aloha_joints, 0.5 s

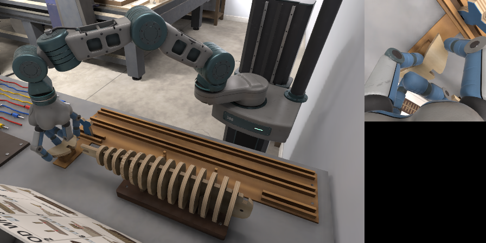R joints 41 -8 51 57 0 73 -132, 614 -385 65, 0 0 -100, -16 99 0, 0, tips 0 -18 157, 56 0 158, 0 -23 98, -56 0 158. Torso joints 583. Base. Camera 871 184 578, -67 -39 -63, -52 85 3
[0.713, -0.140, 0.884, 0.987, -0.002, 1.270, -2.305, 0.00, 0.000, -0.018, 0.157, 0.056, 0.000, 0.158, 0.000, -0.023, 0.098, -0.056, 0.000, 0.158, 0.583, 0.000, 0.000, 0.000]

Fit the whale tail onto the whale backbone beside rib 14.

[0.688, -0.178, 0.745, 1.121, -0.002, 1.277, -2.242, 0.00, 0.000, -0.015, 0.156, 0.041, 0.000, 0.156, 0.000, -0.024, 0.099, -0.042, 0.000, 0.156, 0.583, 0.000, 0.000, 0.000]
